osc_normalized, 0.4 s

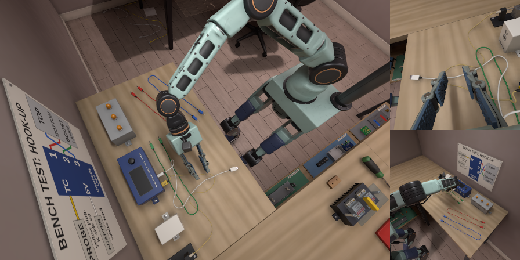R 572 53 98, -3 70 -71, 100 3 -1, 35. Camera 682 101 744, -26 -28 -93, -84 54 7

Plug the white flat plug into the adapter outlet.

[-0.077, 0.066, -0.009, 0.016, 0.010, 0.446, 0.49]
